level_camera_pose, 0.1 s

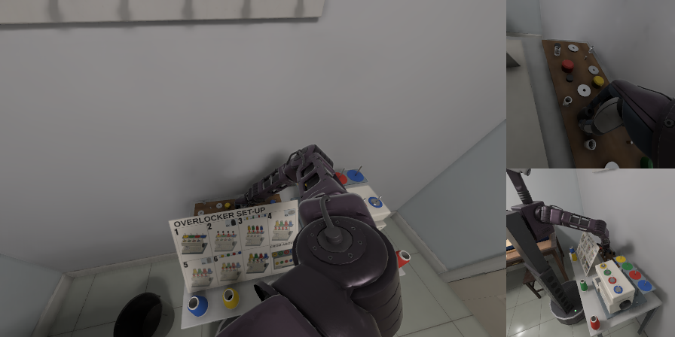R -59 726 398, -4 96 -29, -74 17 65, 10, tips 13 22 105, 13 54 106, 5 37 62, -8 34 55, -18 33 50. Base. Head -45 46. Camera 753, 0 72 69, 100 0 0
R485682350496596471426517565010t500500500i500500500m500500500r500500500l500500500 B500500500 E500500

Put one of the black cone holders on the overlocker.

R485680350496596471426517565000t501512496i502489496m500500497r500500498l501500499 E501500
